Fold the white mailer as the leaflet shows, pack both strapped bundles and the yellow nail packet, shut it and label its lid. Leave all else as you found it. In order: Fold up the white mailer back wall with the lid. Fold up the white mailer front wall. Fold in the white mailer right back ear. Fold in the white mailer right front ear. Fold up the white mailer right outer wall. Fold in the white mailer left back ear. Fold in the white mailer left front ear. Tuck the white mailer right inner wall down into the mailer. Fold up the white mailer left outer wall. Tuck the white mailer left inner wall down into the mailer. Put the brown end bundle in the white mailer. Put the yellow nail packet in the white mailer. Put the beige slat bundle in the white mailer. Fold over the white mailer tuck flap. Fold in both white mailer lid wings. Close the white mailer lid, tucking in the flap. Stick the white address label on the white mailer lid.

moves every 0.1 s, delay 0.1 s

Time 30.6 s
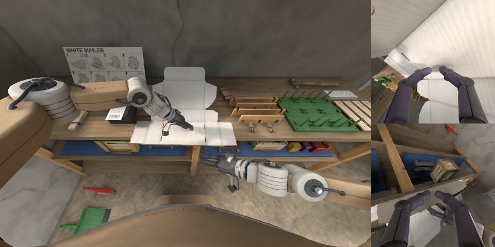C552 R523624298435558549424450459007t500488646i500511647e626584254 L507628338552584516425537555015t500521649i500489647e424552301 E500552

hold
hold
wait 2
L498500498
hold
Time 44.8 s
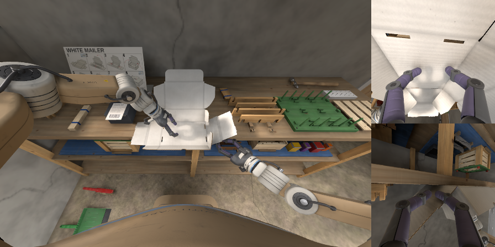C552 R545629321448536577417500444006t500489646i500511647e628587243 L490631340548588507485500599050t500534646i500467647e419544302 E500552

R483480504487489490500 Li500510499
R481483503487491490500
R483486503489493491500 Li500509500
R486490502492496493500
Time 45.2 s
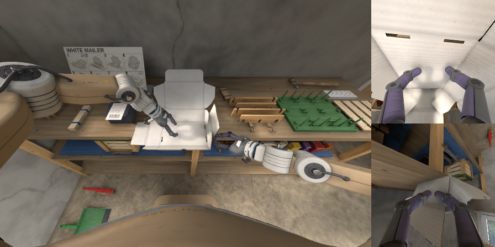C552 R538622322444556561426500432005t500489646i500510647e631575259 L490631340548588507485500599050t500534646i500467646e419544302 E500552

R491494501495498495500i500501500 Lt500498500
R496498499498500498500
R502502498502501502500i500502500
R511508496506504507500
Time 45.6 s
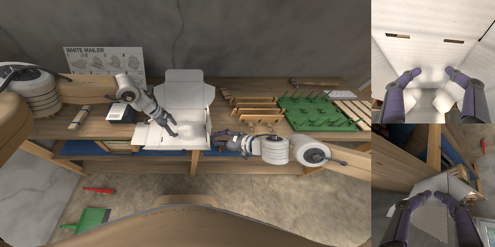C552 R536621322445560558427500432004t500489646i500509646e629574263 L490631339548588507485500599050t500534646i500467647e419544302 E500552

R519510493509506508500i500503501 L498508497
R522506488508507506500 L499506496
R520500482505508503500 L499502496
R515493475500508500500 L499498495500499501500t500497500i500507500
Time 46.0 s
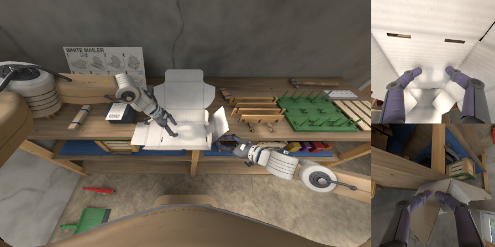C552 R544624319445549568422500437006t500489646i500511647e633577251 L490631339547588507485500599049t500534646i500469647e419544302 E500552

R511490474498507498500 L500494495t500497500
R507490480497505498500i500499500 L501492495i500502500
R504494487498503498500 L500493496501499500500t500501500i500495500
R501497493499501499500 Lt500502500i500493500
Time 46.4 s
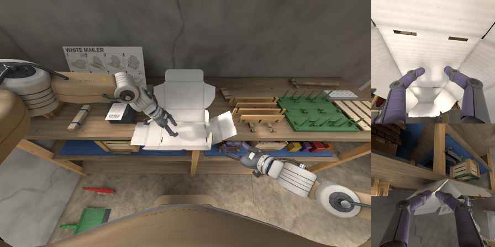C552 R549621310453553570417500444006t500489646i500511647e636574242 L491629337546588508484500599041t500531646i500474647e418542301 E500552

L499498499i500493500
hold
hold
hold
R496495497501497500500t500496500i500504500 L498495499
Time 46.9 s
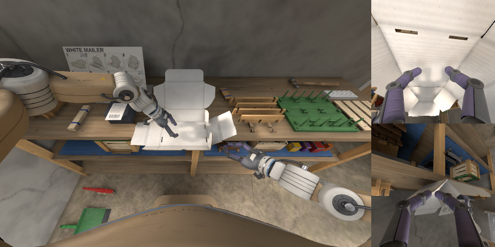C552 R549621309453553570417500445006t500489646i500511647e636574242 L491629337546588508483500599049t500533646i500467647e418542301 E500552

R491489494501493501500t500484500i500516500 L495489499500500498500
R484480492502487501500t500473500i500527500 L490480500500500496500
R479475491501484500500t500477500i500524500 L486475500500499495500
R480478494500487499500 L485478500499498496500
